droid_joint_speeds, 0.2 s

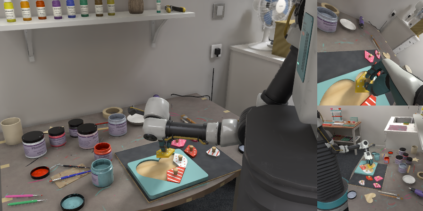R joints 15 4 74 -33 -91 97, 428 -368 90, 0 0 -100, -14 -99 0, 11, tips 15 32 124, 24 57 126, 6 59 125, -10 41 63, -21 39 57. Torso joints 349. Base. Camera 179 563 675, 26 -88 -40, -96 -28 -1

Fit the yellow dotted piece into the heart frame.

[0.17, -0.07, -0.21, 0.03, -0.38, 0.61, 1.00, -0.005, -0.004, 0.000, 0.000, 0.000, 0.000, 0.000, 0.000, 0.000, 0.000, 0.000, 0.000, 0.000, 0.000, 0.000, 0.000, 0.000, 0.000, 0.00]
